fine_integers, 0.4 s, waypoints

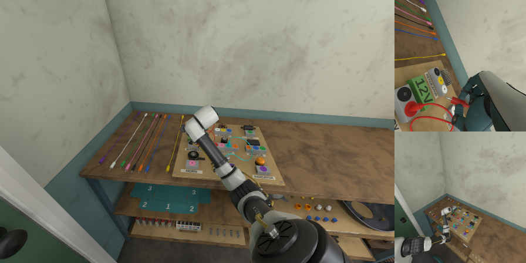R 538 -520 124, 8 -46 -88, 92 -31 24, 1, tips 18 34 106, 19 57 108, 6 45 62, -10 43 56, -22 41 51. Base. Head -41 34. Camera 90 -63 561, 59 -54 -60, -65 -76 4
53797,-52006,12416,22234,15075,-2763,138,1815,3447,10573,1874,5690,10830,649,4481,6238,-994,4303,5554,-2188,4142,5052,0,0,0,-7124,5881

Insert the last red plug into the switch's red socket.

48093,-57212,10093,18516,16247,-7182,0,1872,3969,10289,1974,5069,10540,648,4482,6279,-1025,4242,5577,-2130,4095,5085,-10,-13,0,-7120,5881
